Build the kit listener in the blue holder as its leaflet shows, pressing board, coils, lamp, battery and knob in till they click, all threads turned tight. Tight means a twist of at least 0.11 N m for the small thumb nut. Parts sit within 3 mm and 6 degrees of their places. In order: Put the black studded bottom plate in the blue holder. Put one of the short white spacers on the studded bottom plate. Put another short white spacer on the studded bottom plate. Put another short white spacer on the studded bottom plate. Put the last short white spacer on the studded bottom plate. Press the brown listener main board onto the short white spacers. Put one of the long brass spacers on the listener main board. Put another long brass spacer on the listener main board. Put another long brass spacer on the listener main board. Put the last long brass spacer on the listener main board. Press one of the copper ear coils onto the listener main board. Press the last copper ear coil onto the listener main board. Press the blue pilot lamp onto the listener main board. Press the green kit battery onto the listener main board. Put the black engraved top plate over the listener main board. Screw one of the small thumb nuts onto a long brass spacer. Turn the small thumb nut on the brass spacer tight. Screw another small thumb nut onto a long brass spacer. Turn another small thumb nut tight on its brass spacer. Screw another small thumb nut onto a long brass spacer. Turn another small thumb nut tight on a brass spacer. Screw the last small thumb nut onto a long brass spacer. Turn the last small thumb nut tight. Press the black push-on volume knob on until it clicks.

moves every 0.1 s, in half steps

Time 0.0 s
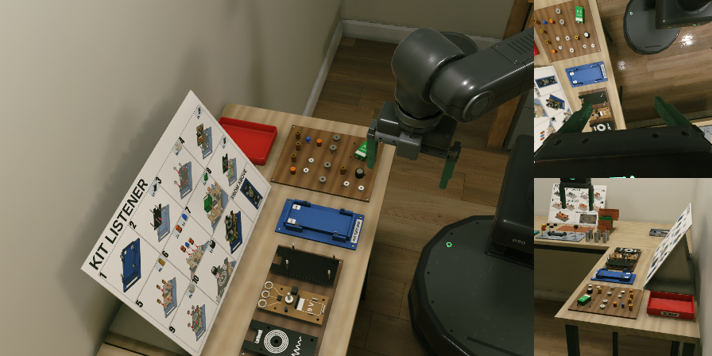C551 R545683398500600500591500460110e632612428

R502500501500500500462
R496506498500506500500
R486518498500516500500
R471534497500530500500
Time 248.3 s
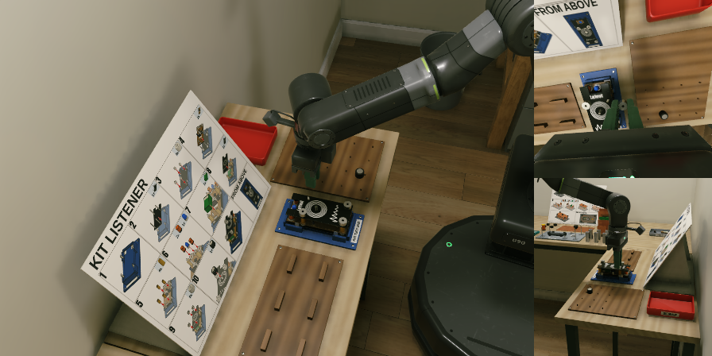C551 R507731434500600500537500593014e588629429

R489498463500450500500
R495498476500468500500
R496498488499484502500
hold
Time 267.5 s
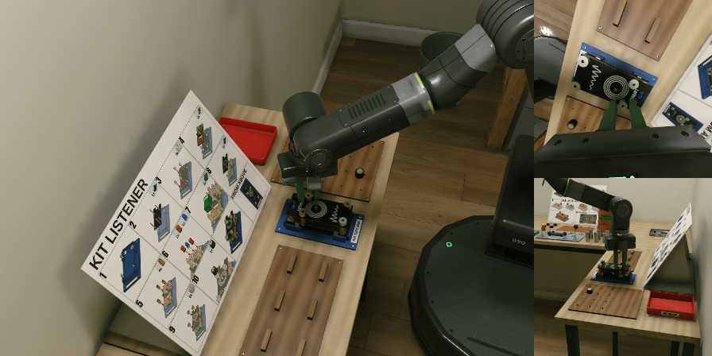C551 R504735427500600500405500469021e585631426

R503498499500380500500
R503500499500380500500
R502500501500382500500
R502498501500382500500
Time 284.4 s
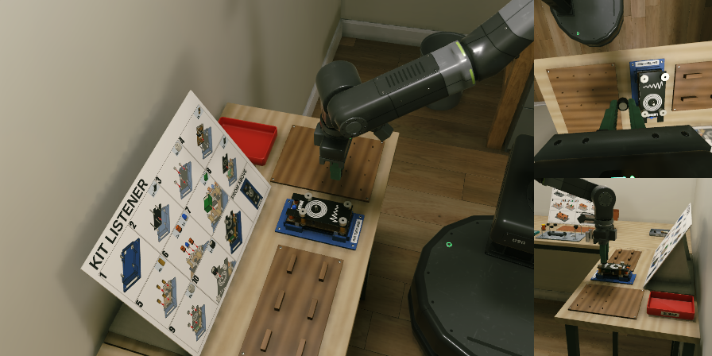C551 R518725432500600500469500405018e601621430

R437498422
R452500439
R468500461
R486498481
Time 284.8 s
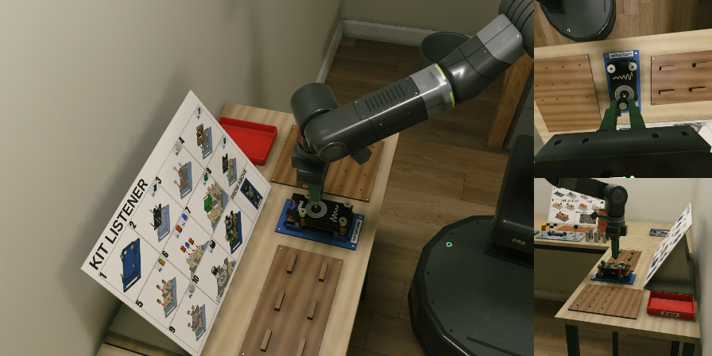C551 R508725420500600500469500405018e592627424

hold
hold
hold
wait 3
R502512501
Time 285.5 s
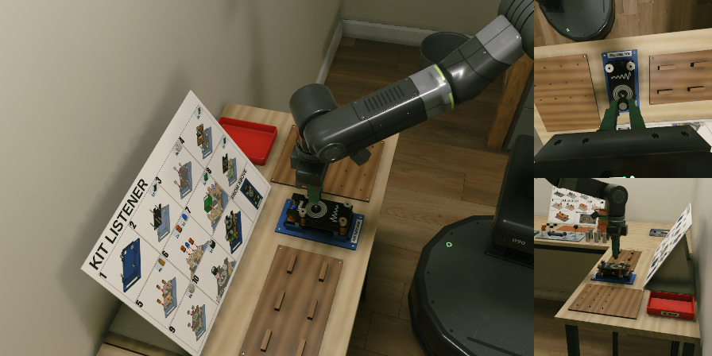C551 R508725420500600500469500405018e592627424

R502524501
R502530501
R502530501
R502524501
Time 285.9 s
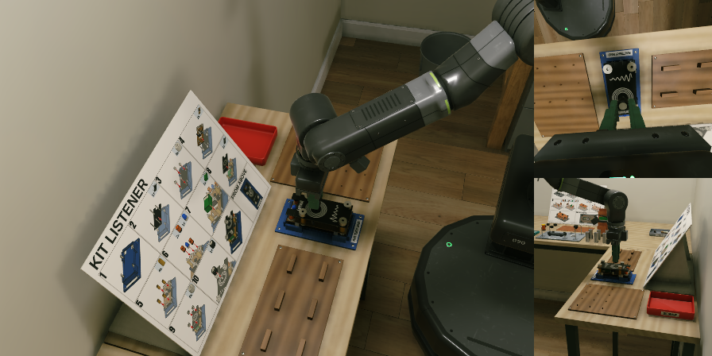C551 R508731420500600500469500405018e590628423

R503516499
R503508499
hold
hold
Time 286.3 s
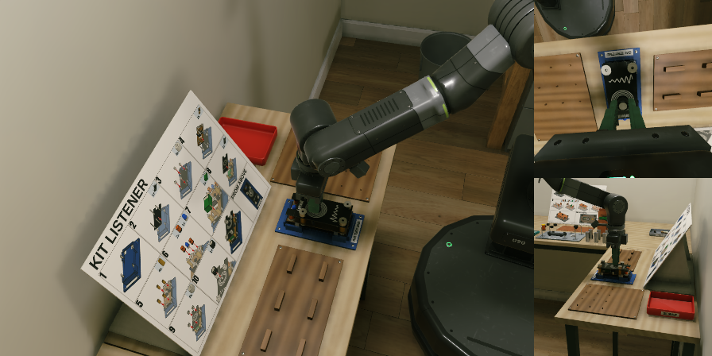C551 R508733420500600500469500405018e589629423

hold
R502504501
R502510501
R502512501
R503514499
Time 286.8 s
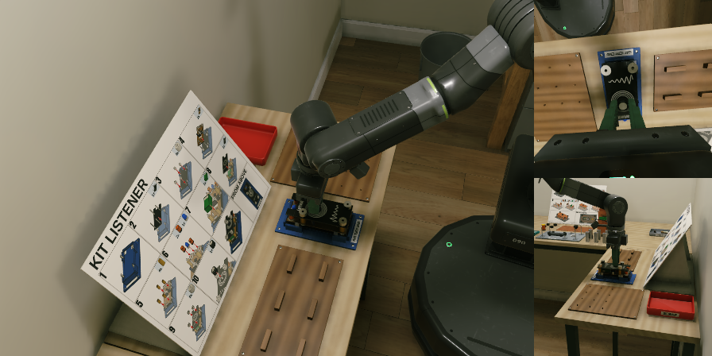C551 R508734420500600500469500405018e588629423

R503516499
hold
hold
R503504499
R503496499
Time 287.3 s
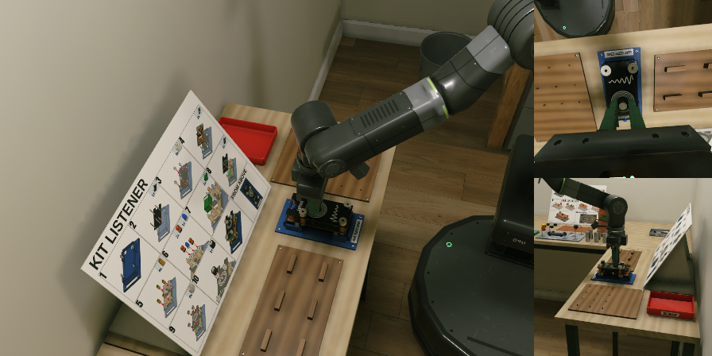C551 R508734420500600500469500405018e588629423

R503494499
hold
hold
R502494501500500500510
R502494501500500500507
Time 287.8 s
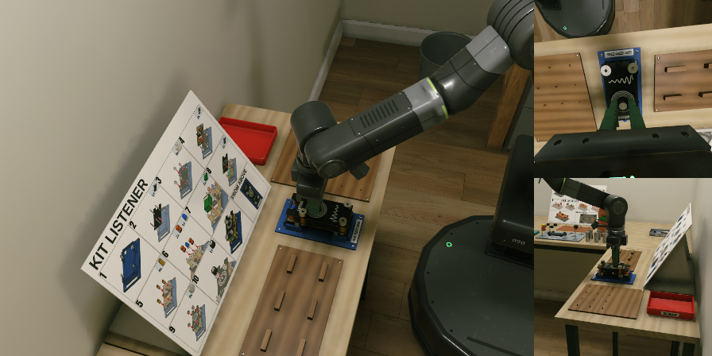C551 R508734420500600500469500405018e589629423

hold
hold
hold
hold
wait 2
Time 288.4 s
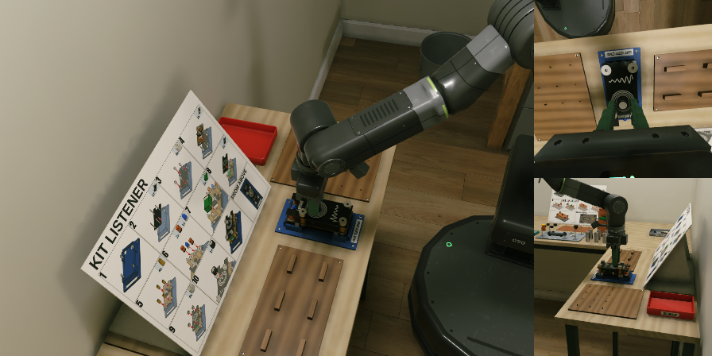C551 R508734420500600500469500405025e589629423

R503478499
R507454499
R522428494
R537416489500500500535
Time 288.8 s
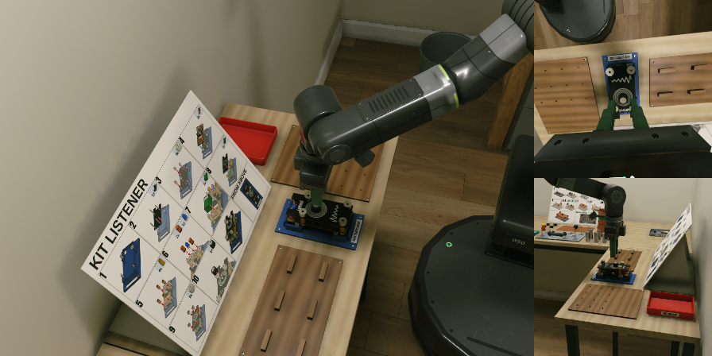C551 R511723419500600500469500405025e593626424

R542428487
R537456489
R522480494
hold
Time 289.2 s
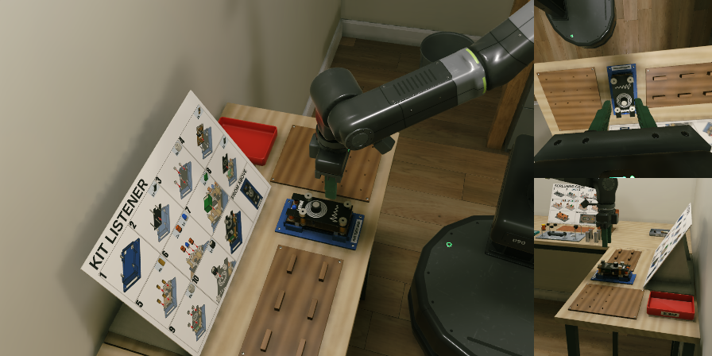C551 R517714417500600500469500405053e603621424

hold
hold
hold
hold
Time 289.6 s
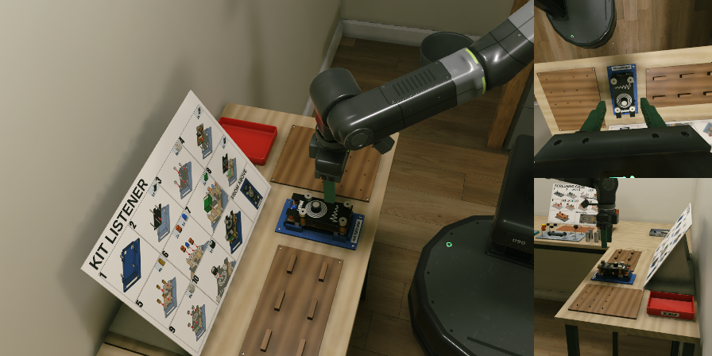C551 R517714417500600500469500405060e603621424

hold
hold
hold
hold
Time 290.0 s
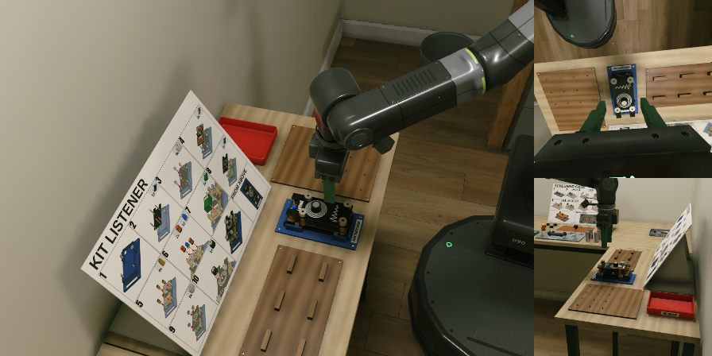C551 R517714417500600500469500405060e603621424

done
